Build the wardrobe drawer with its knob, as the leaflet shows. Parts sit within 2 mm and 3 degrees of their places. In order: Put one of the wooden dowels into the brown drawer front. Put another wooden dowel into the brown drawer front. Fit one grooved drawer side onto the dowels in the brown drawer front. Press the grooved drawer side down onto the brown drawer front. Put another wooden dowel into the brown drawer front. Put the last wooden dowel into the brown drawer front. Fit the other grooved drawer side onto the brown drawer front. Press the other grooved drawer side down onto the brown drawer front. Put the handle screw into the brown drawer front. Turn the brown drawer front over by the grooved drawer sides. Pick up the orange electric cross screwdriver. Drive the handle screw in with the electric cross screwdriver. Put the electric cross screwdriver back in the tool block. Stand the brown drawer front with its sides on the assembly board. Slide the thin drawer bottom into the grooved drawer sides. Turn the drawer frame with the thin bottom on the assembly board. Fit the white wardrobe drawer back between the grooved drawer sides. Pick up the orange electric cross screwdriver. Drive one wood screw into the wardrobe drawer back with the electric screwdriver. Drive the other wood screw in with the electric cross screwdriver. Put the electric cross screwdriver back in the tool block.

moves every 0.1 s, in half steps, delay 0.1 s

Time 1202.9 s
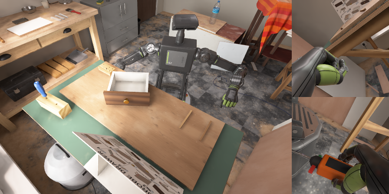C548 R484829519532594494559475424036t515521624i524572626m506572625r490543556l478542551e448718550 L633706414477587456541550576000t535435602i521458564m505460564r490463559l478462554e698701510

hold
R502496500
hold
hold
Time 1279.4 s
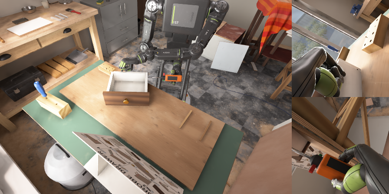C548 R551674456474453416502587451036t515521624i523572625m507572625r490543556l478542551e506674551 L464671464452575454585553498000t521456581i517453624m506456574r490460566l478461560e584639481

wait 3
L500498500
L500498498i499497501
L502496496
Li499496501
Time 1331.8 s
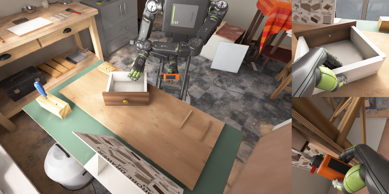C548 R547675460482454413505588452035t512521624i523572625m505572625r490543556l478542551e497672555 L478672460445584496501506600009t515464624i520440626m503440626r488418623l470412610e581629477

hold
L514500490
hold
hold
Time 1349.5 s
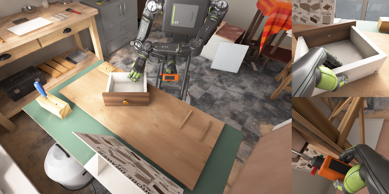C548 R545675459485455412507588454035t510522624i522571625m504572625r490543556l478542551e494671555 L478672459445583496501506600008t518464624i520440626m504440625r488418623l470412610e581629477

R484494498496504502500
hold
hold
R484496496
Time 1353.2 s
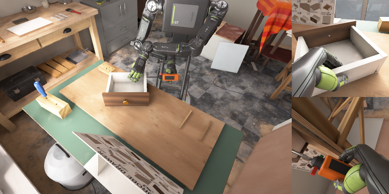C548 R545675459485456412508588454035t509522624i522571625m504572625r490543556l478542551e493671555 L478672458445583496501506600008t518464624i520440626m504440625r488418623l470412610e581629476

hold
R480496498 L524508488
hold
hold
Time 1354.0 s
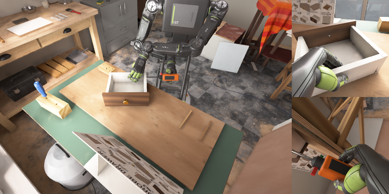C548 R545675459485456412509588454035t509522624i522571625m504572625r490543556l478542551e493671555 L478672459445583496502506600008t518464624i520440626m504440625r488418623l470412610e582629476

hold
hold
hold
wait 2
R480496496t511544481i499477493m502478491 L522508488i500521492l500501500
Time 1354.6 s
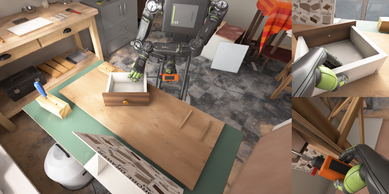C548 R545675459485456412509589454035t509522624i522571625m504572625r490543556l478542551e493671555 L478672458445583496502506600008t518464624i520440626m504440625r488418623l470412610e582629476

R482496498t510542483i499478494m502479492 L520506490
R484494498 L518506492i499521491
R486494498t509540484i499479494m500480493 L512504492
R490496498t509540485 L510502494l500501501
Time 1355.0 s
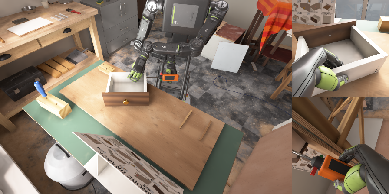C548 R545675459485456412508589454035t510521624i522571625m505572625r490543556l478542551e493671555 L478672459445583496501506600008t519463624i523439627m504440626r488418623l471413610e581629477

R494496500t509539485i499480494 L508500496
R496496502 L504500496
R500496502 L502498498
R504498502 L502498500
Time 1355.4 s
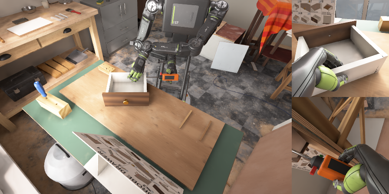C548 R545675459484455412507588453036t511521624i523571625m505572625r490543556l478542551e494671555 L477672459446584495500506600008t518463624i521439626m503440626r488418623l471414610e580629477

R508498502 L500498500
R514496502t505539485m500481493
R520496500e512504490
R524496500e514504490
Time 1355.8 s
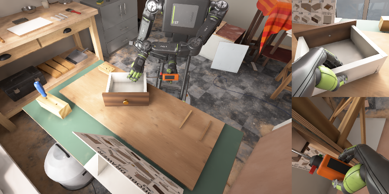C548 R546675460483454413506588453036t513521624i524572625m505572625r490543556l478542551e496672555 L477672459446584495500506600008t517463624i521439626m503439626r488418623l471414610e580629478

R524496502e518504494
R520496502
R514498502
Rt504538486i498480495m500481493
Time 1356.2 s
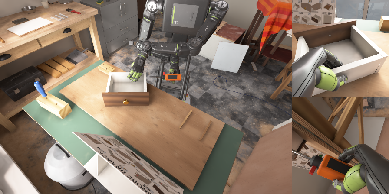C548 R551675460483454413506588452036t513521624i524571625m506572625r490543556l478542551e499672554 L477672459446584495500505600008t517463624i521439626m503440626r488418623l471414610e579629478

hold
hold
hold
L502498502
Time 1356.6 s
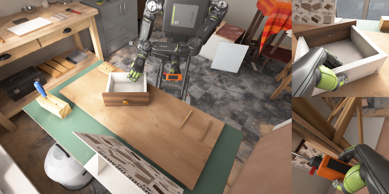C548 R551675460483454413506588452036t512521624i525571625m506572625r490543556l478542551e500673554 L477672459446584495500505600008t517463624i521439626m503440626r488418623l471414610e579629478

hold
L500498504
L500498506
hold
L502496506
L502496508
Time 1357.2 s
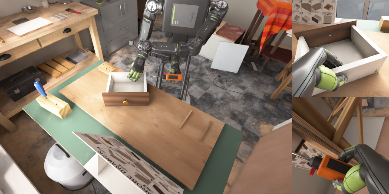C548 R551675460483454413506588452036t512521624i525571625m507573625r490543556l478542551e500673554 L477672459446584495499506600008t517462624i521439626m503439626r488418623l471414610e579629478

hold
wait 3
L500496504
L500496502
hold
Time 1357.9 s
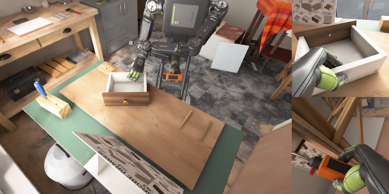C548 R551675460483454413506588452036t512521624i525571625m507573625r490543556l478542551e500673554 L477672459447584495499506600008t517462624i521439627m503439626r488418623l471414610e579629478

L502496500
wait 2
Lt501478490i499512496m501508497l500499500
Lt501500500i500501500m500501500l500499500
Lt500502500i500498500m500498500r500498500l500498500
Lt500503500i500496500m500496500r500495500l500497499
Lt499510500i500490499m500490499r500489500l500492497
L502498502t498515500i500488499m501488499r500490499l500489496
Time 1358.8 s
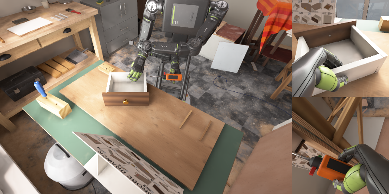C548 R551675460483454413506588452036t512521624i525571625m507573625r490543556l478542551e500673554 L477672459446584495500505600015t517466624i521435627m503435626r488414623l471412610e579629478

Lt498512500i500493499m501493499r500497499l501492497
Lt499506500m501498500r500504499l501498499
Li500501500m500501500r500508500l501504502
Li500501500r500509500l500506502
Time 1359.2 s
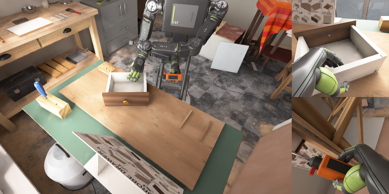C548 R551675460483454413506588452036t512521624i525571625m507573625r490543556l478542551e500673554 L477672459446584495500505600037t515479624i521426626m504426625r488409622l472404607e579629478

L504494502m500501500r500509500l500508502e500492496
L508490502r500509500l500506501
L512480502r500509500l500506500
L518472502r500507500l499506499
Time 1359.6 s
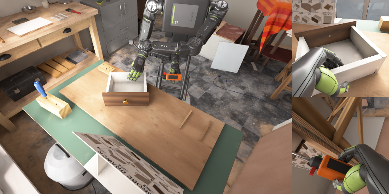C548 R551675460483454413506588452036t512521624i525571625m507573625r490543556l478542551e500672554 L478671459446584495500505600037t515479624i521427626m504428625r488420622l473416611e580628477

L522458502l499508498
L520442502
L518428504e510468478
L518414504e506446472
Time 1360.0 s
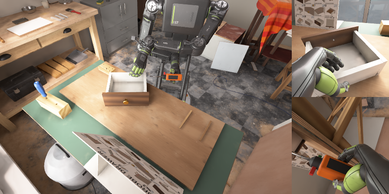C548 R551675460483454413506588452036t512521624i525571625m507573625r490543556l478542551e500672554 L482661460446584495499505600036t515479624i521427626m504428625r488427622l472425609e584624472

L528414504e512434466
L544428507500500498500e528434462
Rt503538486i497479494 L566446507502500496500e542446463
L588464507502498494500e558468465
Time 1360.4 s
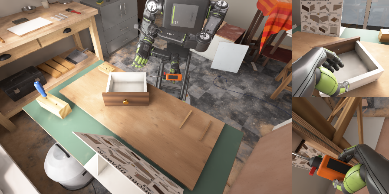C548 R551675460483454413506588452036t512521624i525571625m507573625r490543556l478542551e500673554 L487645460447584495499505600036t515479624i521427626m504428625r488427622l472425609e587613466

R502496504 L600476509502498494500e570470465
R502494510 L602480509502500494500e576464467
R502494518t507537487i497480494 L602480509502500492500e576468473
R502492522 L602480509504498492500e578482479
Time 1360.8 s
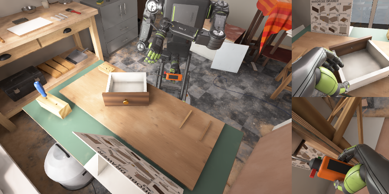C548 R551675461483454413506588453035t509522624i524571625m507573625r490543556l478542551e499673554 L508639462450586496499504600036t515479624i521427626m504428625r488427622l472425609e602605458

R500490524 L602482509504498492500e578490485
R500490524 L602482509502500492500e580486489
R500492522 L598480509502500492500e580486493
R500492522t508538487 L594482507502498492500e580488497
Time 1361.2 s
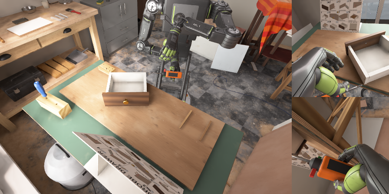C548 R551673465483454413506588453035t509521624i524571625m507573625r490543556l478542551e498673558 L530635463455589497498503600036t515479624i521427626m504428625r488427622l472425609e619601455

R500492520 L578484507502498494500e568490501
R500494514 L556490507e552496503
R500496508 L532494504502500496500e528498502
Le510500500
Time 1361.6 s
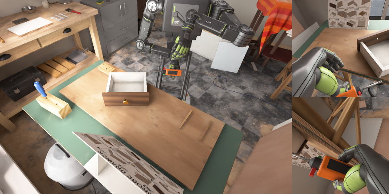C548 R551673469483454413506588453036t511521624i524571625m507573625r490543556l478542551e497672560 L547632464458591497497501600036t515479624i521427626m504428625r488427622l472425609e633599455

R498496502
L498500502500500500500
hold
hold
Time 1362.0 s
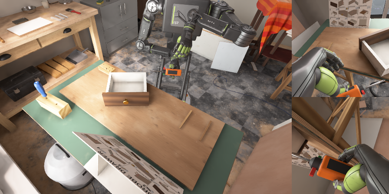C548 R551672470483454413506588453036t511521624i524571625m507573625r490543556l478542551e497673560 L549632464459591498497501600036t515479624i521427626m504428625r488427622l472425609e634599455

hold
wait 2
L498498504
hold
L500498502
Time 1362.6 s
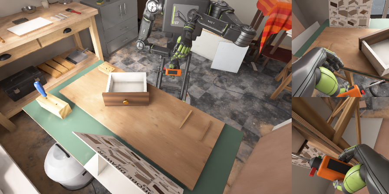C548 R551672470483454413506588453036t511521624i524571625m507573625r490543556l478542551e497673560 L549632465459591498497501600036t515479624i521427626m504428625r488427622l472425609e634599455

hold
hold
R494492502498504504500
R484488502494508510500
R474482504490512516500
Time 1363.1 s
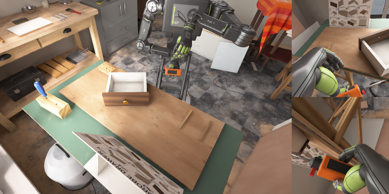C548 R550672470483453414503587451036t511521624i524571625m507573625r490543556l478542551e497673560 L549632465459591498497501600036t515479624i521427626m504428625r488427622l472425609e634599455

R462476504488516522500t508538486
R456470503486518526500
R454470503486520528500e486494494
R454470503486520528500e486494492
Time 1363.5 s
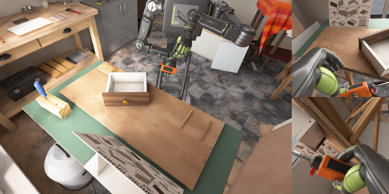C548 R541666470482442421482581444036t512521624i524571625m507572625r490543556l478542551e496672561 L549632465459591498497501600036t515479624i521427626m504428625r488427622l472425609e634599455

R454468505484520528500e486494494
R458470507486520530500e488496496
R462470510486520530500e488496496
R466470514486520530500e490496496
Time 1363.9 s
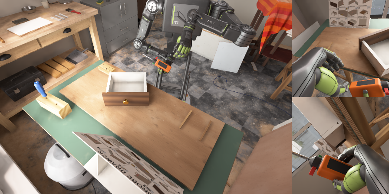C548 R532660472485430430456568441036t512521624i524571625m506572625r490543556l478542551e493671560 L549632465459591498497501600036t515479624i521427626m504428625r488427622l472425609e634599455

R470470516488520530500e490496498
R472470518490520530500e488496498
R474470518488520530500
R474472518488520530500
